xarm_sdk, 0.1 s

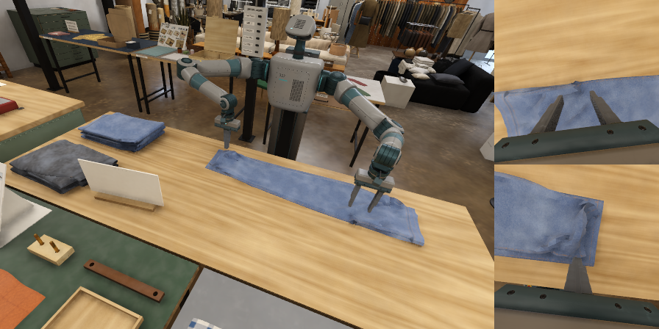R 511 -229 881, 0 0 -100, 0 -100 0, 0. L 712 472 912, 0 0 -100, 0 -100 0, 66. Base. Camera 1539 219 1617, -76 -24 -61, -35 93 8
right.set_servo_cartesian([511.3, -228.7, 880.5, 179.8, -0.1, 0.1])
right.set_gripper_position(0)
left.set_servo_cartesian([712.2, 471.7, 912.1, 180.0, -0.1, -0.1])
left.set_gripper_position(436)
base.move(0.0, 0.0, 0.0)

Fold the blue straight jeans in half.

right.set_servo_cartesian([506.0, -207.6, 880.7, 179.7, 0.0, 0.6])
left.set_servo_cartesian([712.2, 471.7, 912.0, 180.0, -0.1, -0.1])
base.move(3.7, -14.0, 0.0)
